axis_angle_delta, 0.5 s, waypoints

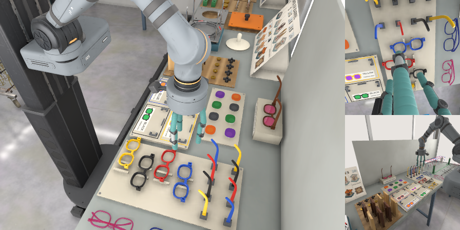R 557 -204 192, 0 -1 -100, 57 -82 1, 67. Camera 657 -666 768, -20 67 -72, 96 28 0

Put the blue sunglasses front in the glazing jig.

position: -0.1 0.0 -12.7; rotation: 0.74 0.17 -0.66 0.1
